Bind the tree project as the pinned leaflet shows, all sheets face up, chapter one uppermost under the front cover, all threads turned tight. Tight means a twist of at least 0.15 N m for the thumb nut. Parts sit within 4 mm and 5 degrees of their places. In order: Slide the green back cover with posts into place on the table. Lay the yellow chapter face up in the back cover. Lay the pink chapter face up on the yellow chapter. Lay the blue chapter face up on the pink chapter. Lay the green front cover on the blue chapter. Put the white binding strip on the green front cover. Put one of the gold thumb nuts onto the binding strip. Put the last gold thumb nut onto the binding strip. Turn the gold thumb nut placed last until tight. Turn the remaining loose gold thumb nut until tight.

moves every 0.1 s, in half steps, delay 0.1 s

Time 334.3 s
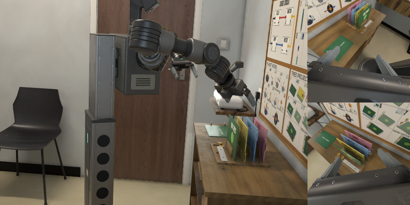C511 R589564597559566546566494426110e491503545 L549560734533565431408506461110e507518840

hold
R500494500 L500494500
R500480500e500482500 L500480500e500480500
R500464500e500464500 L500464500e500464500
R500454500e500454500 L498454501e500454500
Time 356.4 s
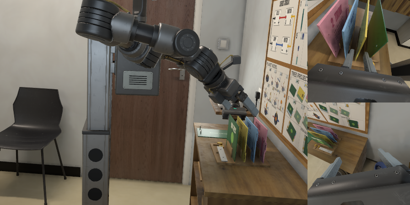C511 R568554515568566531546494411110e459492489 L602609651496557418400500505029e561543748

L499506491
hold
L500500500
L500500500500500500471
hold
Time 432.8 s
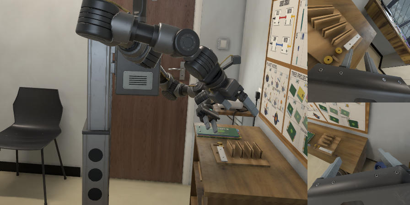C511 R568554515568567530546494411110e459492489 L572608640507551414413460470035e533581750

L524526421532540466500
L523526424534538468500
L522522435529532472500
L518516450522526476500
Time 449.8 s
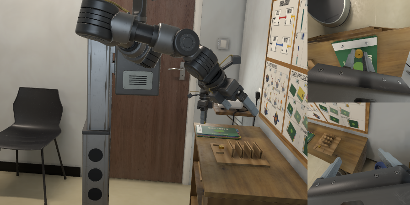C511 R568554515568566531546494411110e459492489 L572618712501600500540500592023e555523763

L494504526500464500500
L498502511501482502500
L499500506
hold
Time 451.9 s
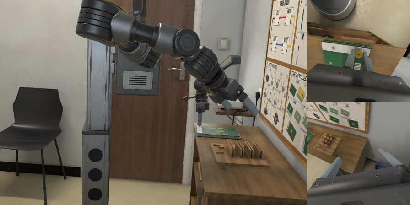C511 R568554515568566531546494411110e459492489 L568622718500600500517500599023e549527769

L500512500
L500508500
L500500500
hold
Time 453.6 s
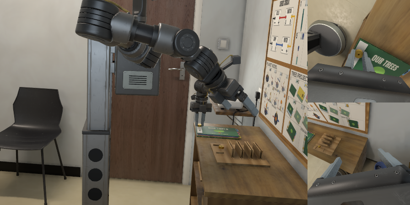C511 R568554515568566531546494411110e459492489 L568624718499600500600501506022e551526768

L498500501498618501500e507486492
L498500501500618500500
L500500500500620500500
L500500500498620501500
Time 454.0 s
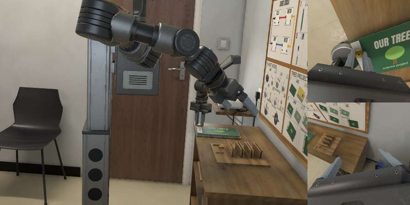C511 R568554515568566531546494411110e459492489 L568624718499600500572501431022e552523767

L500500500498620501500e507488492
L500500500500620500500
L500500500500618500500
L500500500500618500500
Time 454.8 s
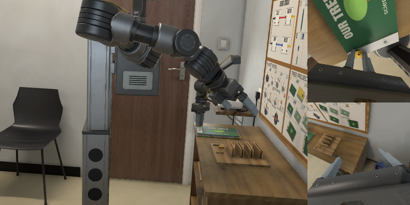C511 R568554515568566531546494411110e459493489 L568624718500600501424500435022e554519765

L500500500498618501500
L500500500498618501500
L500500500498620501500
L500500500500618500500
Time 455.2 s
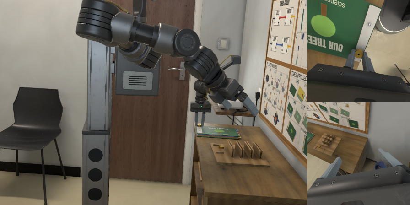C511 R568554515568566531546494411110e459493489 L568624718500600501401500512022e554519765

L500500500500612500510
L500500500500574500500
L500500500500532500500
hold
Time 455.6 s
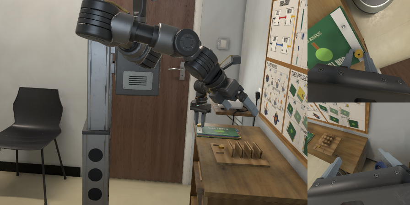C511 R568554515568566531546494411110e459493489 L568624718501600500433500574032e554518765

hold
hold
L501470494500482500500e504474495
L504442482500462500500
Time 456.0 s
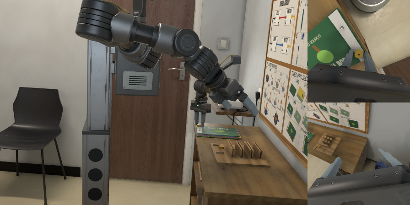C511 R568554515568566531546494411110e459493489 L568624718501600500434500575032e554518765

L512446442500442500500
L520474401501432502500
L525490375501426502500
Re500502500 L528496368501424502500e566508383
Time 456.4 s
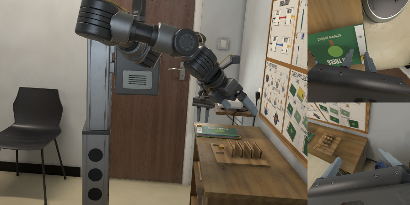C511 R568554515568566530546493411110e459492489 L571615704500600501410500543032e560513757

L528498368500424500500e557510377
L525500371500424500503e547516381
L525506371499424498500e537524381
L525512371499422498500
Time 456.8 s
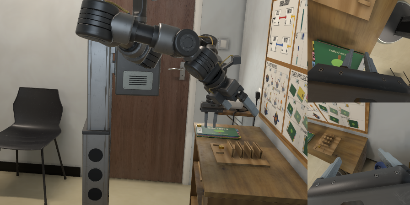C511 R568554515568566531546494411110e459493489 L576615678499600501400499491032e572515733

L526520370499422498500
L525524375499426498500
L523522392499434498500
L518518415500444500500
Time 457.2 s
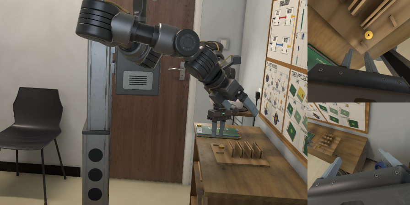C511 R568554515568567531546494411110e459493489 L581619652499600500418500443035e576522709

L512512445499458498500
L506508468499474498500
L503504488499488498500
L502502496500496500500
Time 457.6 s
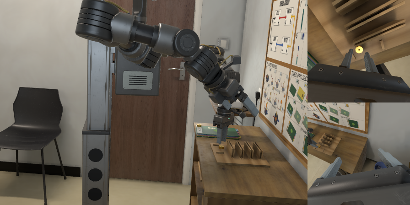C511 R568554515568566531546494411110e459493489 L583621641499600500436500423035e575527696

hold
hold
hold
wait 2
L500516500
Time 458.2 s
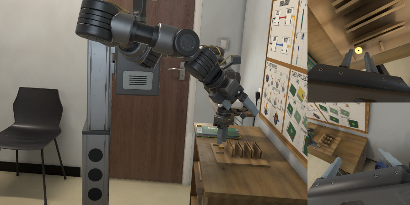C511 R568554515568566531546494411110e459493489 L583621641499600500437500423035e575528695

L500532500
L498534501
L500524500
L500512500
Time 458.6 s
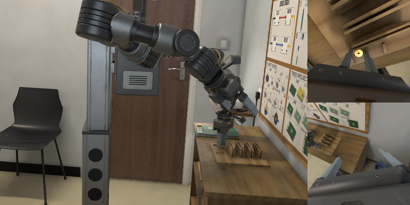C511 R568554515568566531546494411110e459493489 L583627641499600500437500423035e575531695

hold
hold
L500500500500500500465
hold
hold
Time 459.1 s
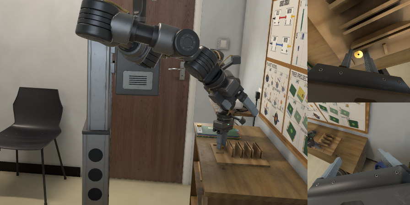C511 R568554515568566531546494411110e459493489 L583628641499600500437500423035e574532694

hold
hold
hold
L500482503
L500464503
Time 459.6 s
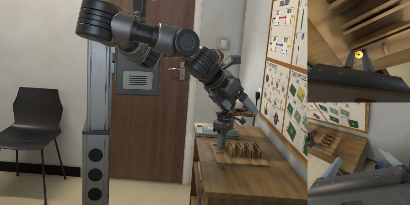C511 R568554515568566531546494411110e459493489 L583628641499600500437500423024e574532694

L501454502
L498456504500496500500e504462509
L494460519500474500500e505454521
L490468534500446500500e506466532
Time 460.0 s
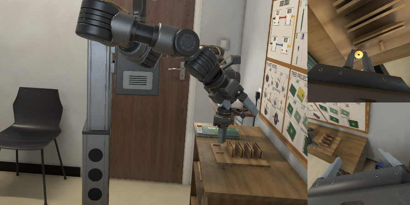C511 R568554515568566531546494411110e459493489 L583620642500600500437500422024e575526696

L486480552500418500500e503474552
L483490562500398500500e500490562
L482496567501388502500e499488560
L481500566501386502500e496494562
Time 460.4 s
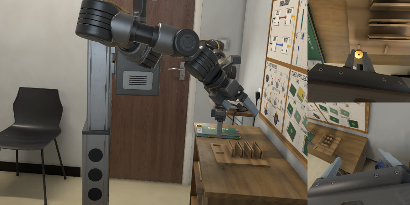C511 R568554515568566531546494411110e459492489 L581615651500600500484500401024e576520706

L483498565501386502500e494500564
L483498565500386500500e491504569
L481500566500386500500e490494561
L483500565500388500500e488494561
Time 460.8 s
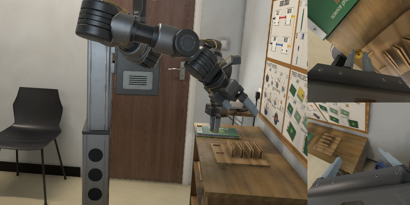C511 R568554515568566531546494411110e459493489 L577615664500600500559500419024e575520719

L483502565501386502500e484508563
L481504566501386502500e482514563
L483508565501388502500e480508561
L483510565500386500500e480496557
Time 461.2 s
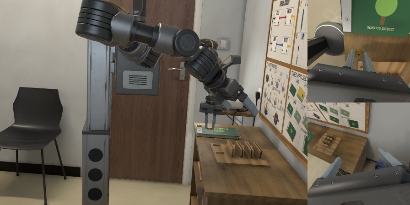C511 R568554515568566531546494411110e459493488 L574615677500600500599500485024e572521732

L483510565500386500500e477498556
L482510563500388500500e474504559
L484512553501402502500
L489508543501416502500
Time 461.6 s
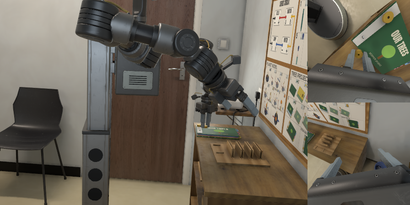C511 R568554515568566531546494411110e459493489 L570617690500600500580500560024e567521744

L493504528500438500500
L495504516502460499500
L498502507502482499500
L500500503500494500500
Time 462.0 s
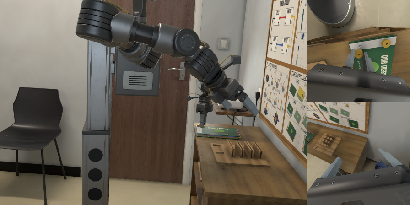C511 R568554515568566531546494411110e459493489 L569619696500600500545500590024e564523750

hold
hold
hold
hold
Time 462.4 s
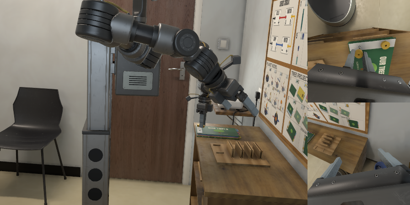C511 R568554515568566531546494411110e459493489 L569619697500600500542500591024e564523751

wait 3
L498500501
L494504502
L491506504
L491506504
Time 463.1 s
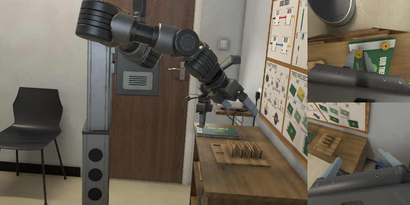C511 R568554515568566531546494411110e459493489 L568619697500600500542500591024e563524751

L491506504
L492508503
L492510503
L497510502
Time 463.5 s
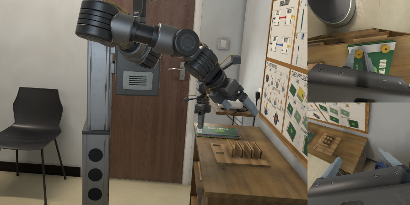C511 R568554515568566531546494411110e459493489 L566621698500600500542500591024e563525752

L498510501
L500512500
L500512500
L500512500
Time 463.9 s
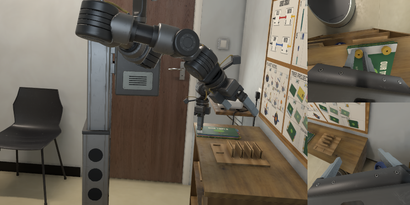C511 R568554515568566531546494411110e459493489 L566623698500600500542500591024e563527752

L498508501
L500500500
hold
hold
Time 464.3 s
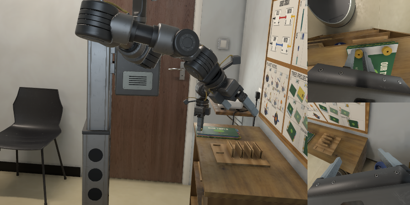C511 R568554515568566531546494411110e459493489 L566624698500600500542500591024e562528752

hold
hold
hold
L500500500500546500500
L500500500500592500500
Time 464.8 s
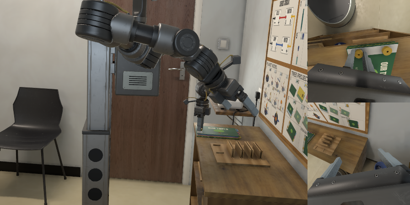C511 R568554515568566531546494411110e459493489 L566624698500600500544500590024e563528752

L498500501500616500500
L498500501500618500500e505484494
L498500501500620500500
L500500500500620500500
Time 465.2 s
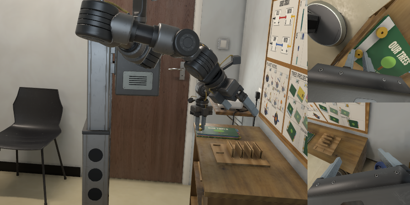C511 R568554515568566531546494411110e459493489 L566624698500600500595500532024e563526751

L500500500500620500500
L500500500500620500500e505486494
L500500500500618500500
L500500500500618500500
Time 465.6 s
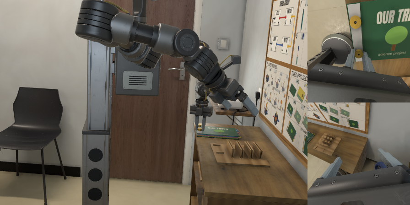C511 R568554515568566531546494411110e459493489 L566624698500600500587500450024e564524750

L500500500500618500500
L500500500500618500500e504490495
L500500500500618500500
L500500500500620500500e504486492
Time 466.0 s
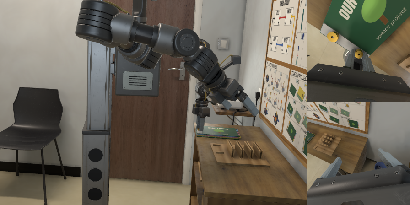C511 R568554515568566531546494411110e459493489 L566624698500600500523500403024e564522749

L500500500500620500500
L500500500500620500500
L500500500500618500500e505486494
L500500500500620500500
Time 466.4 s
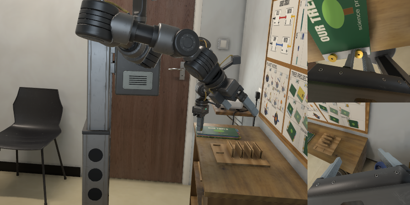C511 R568554515568566531546494411110e459493489 L566624698500600500443500418024e565520748

L500500500500620500500e500500503
L500500500500618500500
L500500500500620500500
R503502508500498500482 L500500500500620500500
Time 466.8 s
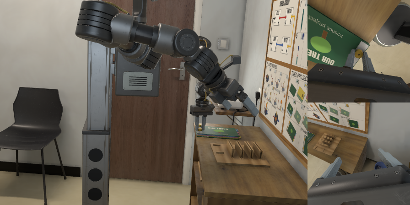C511 R568554515568567531546494411110e459493489 L566624698500600500401500487024e565519748

R526520543502494499500 L500500500500618500500
R550538582500488497465 L500500500500620500500
R563550607502484496500 L501500502500620500500
R561550611502482496477 L503500500500612500510
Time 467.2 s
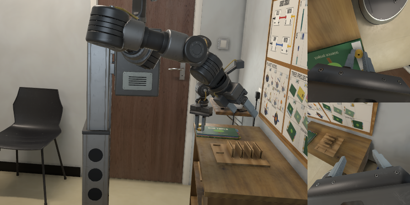C511 R575559526567565535551493414074e467496485 L566624698500600500423500564024e566518747

R558550614503482498500 L501500502500574500509
R555548616503484498481 L500500500500532500500
R553548617503486498500
R549546615503486498483 L500500500500492500500
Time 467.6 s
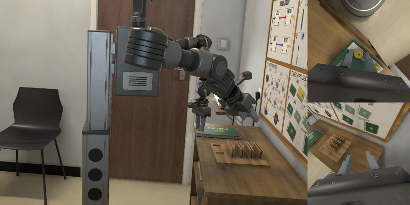C511 R586569549564564544561494421041e492509480 L566624698500600500458500591033e566517746

R549546618503486498500 L500500500500452500500e503500500
R543548617503486498483 L500500500500408500500
R540548619503486498500e619576544 L500500500500384500500
R538546621503486498488e613574554 L498500501500378500500
